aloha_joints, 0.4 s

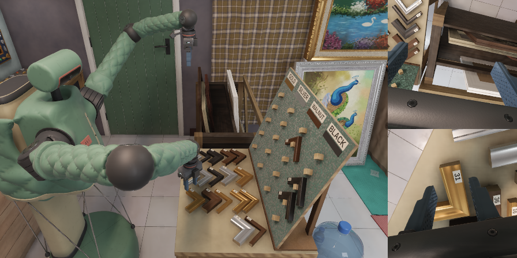R joints -61 146 50 122 99 -59 122, 627 -104 800, 0 0 -100, 70 71 0, 43. L joints 150 60 -120 108 124 -104 45, 609 379 1240, 0 0 -100, 0 100 0, 110. Torso joints 511. Base. Camera 672 -1014 1689, -2 84 -54, 100 2 -1
[2.622, 1.040, -2.096, 1.888, 2.158, -1.812, 0.783, 1.00, -1.065, 2.556, 0.876, 2.138, 1.731, -1.027, 2.138, 0.39, 0.511, 0.000, 0.000, 0.000]

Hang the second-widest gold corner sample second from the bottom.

[2.621, 1.038, -2.096, 1.885, 2.158, -1.812, 0.782, 1.00, -1.110, 2.554, 0.879, 2.128, 1.694, -1.021, 2.153, 0.39, 0.510, 0.000, 0.000, 0.001]
